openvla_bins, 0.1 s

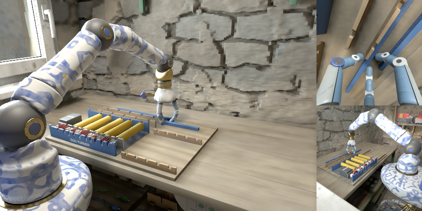R 31 64 1069, 3 95 32, 51 -29 81, 34, tips 0 -25 146, 22 12 146, -22 12 147. Base. Camera 433, -3 -95 -32

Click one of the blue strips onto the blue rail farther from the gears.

128 128 128 128 128 128 59 128 129 128 127 127 128 129 127 128 128 128 128
